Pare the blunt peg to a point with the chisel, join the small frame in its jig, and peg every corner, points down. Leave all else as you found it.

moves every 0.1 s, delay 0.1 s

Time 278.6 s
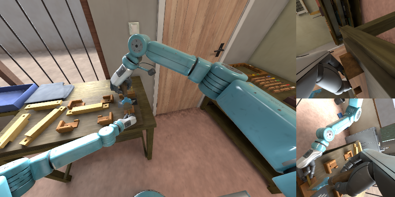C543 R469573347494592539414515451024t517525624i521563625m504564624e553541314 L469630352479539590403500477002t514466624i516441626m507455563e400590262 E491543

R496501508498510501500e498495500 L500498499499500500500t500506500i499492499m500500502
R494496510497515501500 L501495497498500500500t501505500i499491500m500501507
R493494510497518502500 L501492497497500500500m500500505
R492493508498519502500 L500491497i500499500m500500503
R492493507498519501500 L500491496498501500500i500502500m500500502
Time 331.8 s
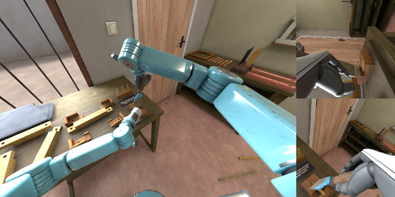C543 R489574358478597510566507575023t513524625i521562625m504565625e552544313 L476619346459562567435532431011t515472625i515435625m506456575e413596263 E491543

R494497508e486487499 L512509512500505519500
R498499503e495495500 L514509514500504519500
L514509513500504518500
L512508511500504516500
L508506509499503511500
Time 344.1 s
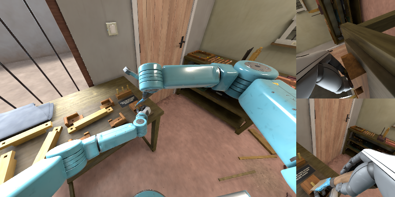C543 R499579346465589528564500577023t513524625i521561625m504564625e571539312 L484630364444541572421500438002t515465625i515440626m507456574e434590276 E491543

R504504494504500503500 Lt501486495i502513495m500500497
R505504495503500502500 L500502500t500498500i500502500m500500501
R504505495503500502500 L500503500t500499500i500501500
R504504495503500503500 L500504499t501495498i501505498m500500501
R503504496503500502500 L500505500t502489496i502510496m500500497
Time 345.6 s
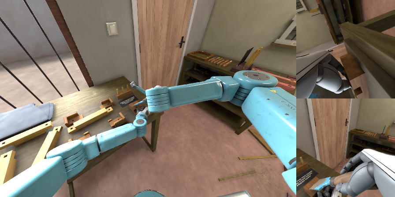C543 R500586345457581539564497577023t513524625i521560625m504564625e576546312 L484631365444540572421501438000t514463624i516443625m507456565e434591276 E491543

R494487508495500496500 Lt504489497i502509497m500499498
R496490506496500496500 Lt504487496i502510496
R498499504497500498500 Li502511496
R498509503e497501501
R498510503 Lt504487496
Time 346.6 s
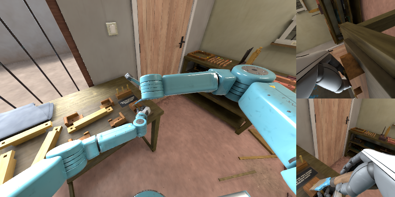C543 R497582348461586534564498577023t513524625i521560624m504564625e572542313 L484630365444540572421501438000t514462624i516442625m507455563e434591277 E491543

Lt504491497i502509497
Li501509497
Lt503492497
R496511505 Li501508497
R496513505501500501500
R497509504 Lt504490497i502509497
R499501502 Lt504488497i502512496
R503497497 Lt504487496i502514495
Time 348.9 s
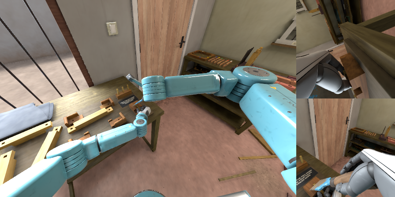C543 R498582347461586534564499577023t513524625i521560625m504564626e574543312 L484631365444541572421501438000t515464624i516443625m507456565e434590276 E491543

R498513503 Lt504484495i502514495m500499499
R497512505 Lt504486495i502513495
R495511507 Lt504488496i502512496
R494511508 Lt504489496i502511496m500500499
R494512508500500500500 Lt504490497i502510497
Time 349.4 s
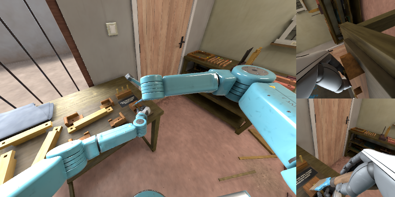C543 R497583348461586534564498577023t513524625i521560624m504564625e572542313 L484630365444540572421500438000t515462624i516442625m507455564e434591277 E491543

Lt504491497
R496509505 Li501509497
R498501503500500501500 Lt503492498
R503498496 Lt503493498i501508498
R511498487
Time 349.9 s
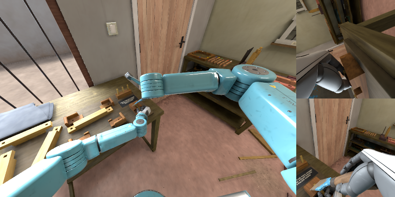C543 R498582348461586534564499577023t513524625i521560625m504564625e572542312 L484630365444541572421501438000t515463624i516443625m507455563e434590276 E491543

R513503485
R506510493 Lt504493498i501506498
R498513502501500501500e498504500 Lt503495498i500504498m500500501
R494511508501500501500 Lt502496499i500503499m499501503
R493512510502500501500 Lm499501504
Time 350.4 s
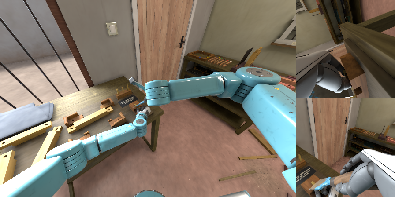C543 R501583344460584535564498577023t513524625i521560624m504564625e575543312 L484630365444540572421500438000t515463624i516442626m507455563e434591277 E491543

R494514508503500502500 Lt502493498i501508497
R496513505503500503500 Lt503492498i502510497m500499500
R499510503502500502500 Li501508497m500499498
R497504504500500500500 Lt502491497i501509497m500500497
R495494506498500498500 Lm500500498
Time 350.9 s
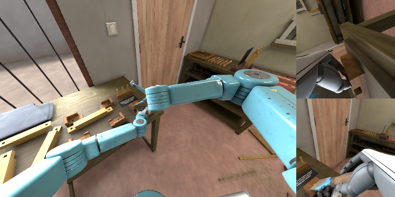C543 R500585345457581539564497577023t513524625i521560624m504564625e576545312 L484630365444540572421500438000t515463624i516442625m506455565e434591277 E491543

R494489508496500497500 Lm500500498
R495488507495500497500 Lt503491497
R497495505497500497500 L500504499
R497507504 Lt503489497i502510497
R498514504500500500500e497504500
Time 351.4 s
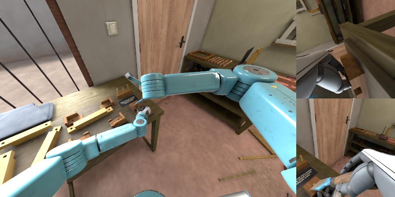C543 R498582347462586534564498577023t513524625i521560625m504564625e573542312 L484630365444541572421501438000t515463624i516443625m506455563e434590276 E491543

R497513505
R495512508 Lt502491497
R494512508500500500500 Lt502493498i501509497
R494513508 Lt502494498i501508497
Lt502495499i501507498m500500501
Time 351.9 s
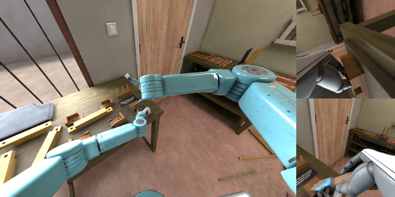C543 R497583348461586534564498577022t512524625i521559624m504564625e572542313 L484631365444540572421501438000t515463624i516442626m506455563e434591277 E491543

Li501506498
Lm500500502
Lt502495498
Lt502496498i501506498m500500502
Lt502497499
R496515506 Lt502494499i501508498
R499517503502500502500 Lt502490497i502512496
R502519498504500503500 Lm500500498
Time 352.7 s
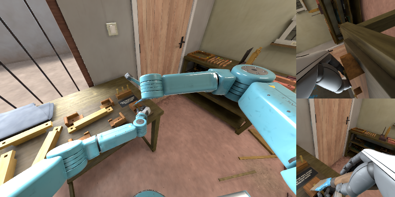C543 R497582349461586534564498577022t512524625i521559624m504564625e572542313 L484631365444540572421500438000t515463624i516442626m506455566e434591277 E491543

R504521496505500504500 Lt502491497i502511496
R504519496504500504500 Lt502493498i501509497m500500498
R501516499502500503500
Lt502493498i501508498
hold
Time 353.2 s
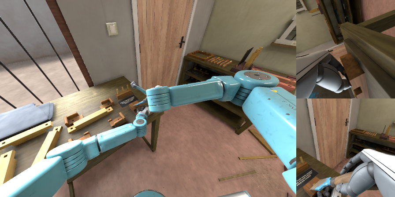C543 R500586345456581540564497577022t513524625i521559624m504564625e576546312 L484630365444540572421501438000t515463624i516442625m506455564e434591277 E491543

Lt502494498
Li501507498m500500501
R497500505498500498500 Lt502496499i501505498m500500502
R494488508494500495500 Lt502497499m500501503
R490480513492500493500e483480504 Li501504499m500501504
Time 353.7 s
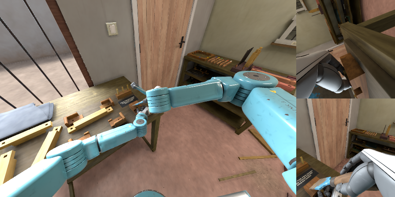C543 R500586345457581539564497577023t513524625i521560624m504564625e576546312 L484630365444541572421501438000t515463624i516442626m506455564e434591276 E491543

R488480516491500492500e478479504 Lt502493498i501506498
R487482517490500493500e475482504 Lt502490497i502509497m500499500
R486485518490500493500e473485503 Lt502490497i502510497m500500497
R485486519491500493500e469486502 Lt502490497m500500497
R485487520491500492500e468487500 Lm500500497
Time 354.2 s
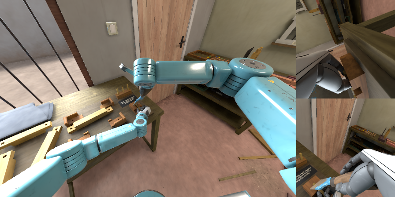C543 R494578352468592524564502577023t514525625i521560625m504565626e565537313 L484630364444541572421501438000t515463624i516443625m506456567e434590276 E491543

R488492516493500494500e474490499 Lm500499498
R493498509 Lt502491497i501509497m500499498
R497504504500500500500 Lt502491498i501508498
R499507503 Lt502492498i501507498
R498508503t502525493m500492497
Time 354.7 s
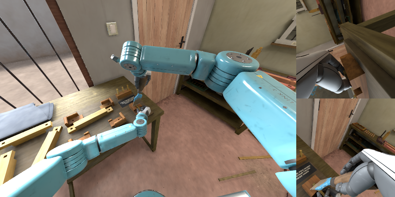C543 R489575358477596514564504577022t514525625i521560625m504565626e555533313 L484631365444541572421501438000t515463624i516443626m507455563e434591276 E491543

Lt502494499i501506498m500500501
Lt502495499i501505498m500501502
Lt501496499i500504499m500501504
Lt501497499m500501504
Rt503522494i500491497m501493497 Li501503499m500500504
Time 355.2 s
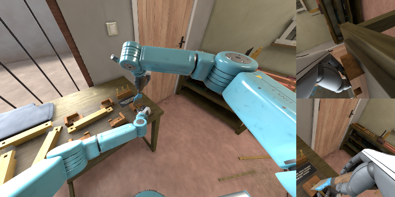C543 R489575359477596514564504577022t513525625i521560624m503564625e554533314 L484631365444541572421501438000t515463625i516442626m507456565e434591276 E491543

Rt502518496i500493498m501494498 Lt501498499m500500504
Rt502515496i500495498m501495498
R500508502499500499500t501513497i500497499m501496499 Lt501497499m500500502
R501509501498500498500t501512498i500498500 Lt501494498i501507498
R501509500497500496500t501511498 Lt501491497i501509497m500500497
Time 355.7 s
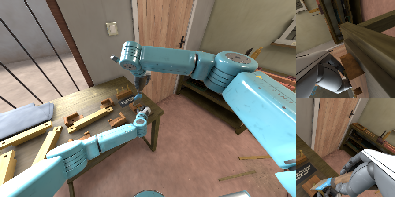C543 R489575359477596514564504577023t513524625i521560624m503565625e554533314 L484631365444541572421501438000t515464624i516442626m507456570e434591276 E491543

R502510500496500495500t501510498i499498499m501497499 Lt502490497i502510497
Rt501510498i499499499
Rt501509498 Li502510497m500500497
R500507501 Lm500500497
Lm500500497
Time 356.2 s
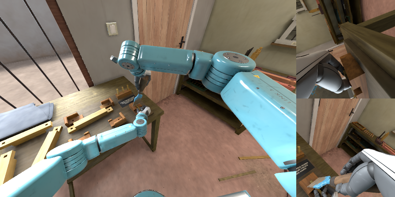C543 R490576358482598510564504577023t513524625i521560624m504565625e553533313 L484631365444541572421501438000t515463624i516443626m507456567e434591276 E491543

hold
Lt501492498i501508497m500499498
hold
Rt501514497i500497499m500496498 L500503499t501496499i501504499
Rt502521495i500492498m500493498 L500501499t500500499i500500501m500501501
R499505502499499499500t503525493i499490497m500492497 L500500500t500501500i500499500m500501501
R497501503499498499500t503525493 Lt500502500i500499499
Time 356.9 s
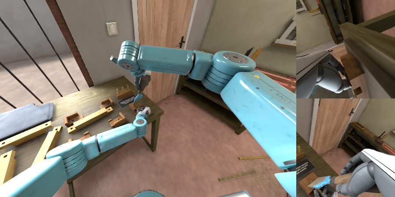C543 R490576358482598510564504577022t513524624i521559624m504565625e553533313 L484631365444541572421500438000t515463624i516441626m507455564e434591276 E491543

R497498503499498499500m501491497 L500499500499500500500t500502500i500499499
R498496501 L499496500497500498500t500503500i500497500
R499493501 L499493501496500496500t500506500i499493500m500500502
R497491504 L498492501495500496500t500506500m500500504
R495491507500500500500 L498492501495500496500i499497500
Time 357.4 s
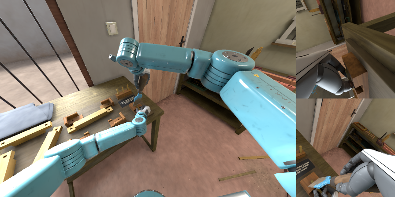C543 R489575358483598508562505578022t513525624i520559624m504565626e551532312 L484629364445545570421500438005t515467624i515438626m507456565e433590276 E491543

R494492508 L498492501495500496500i500499500m500502505
R494492508500500500500 L495494499496500497500m499502504
R494492508 L491496493m499501504
R495493506 L493499495i500501500
L504500502m500499502
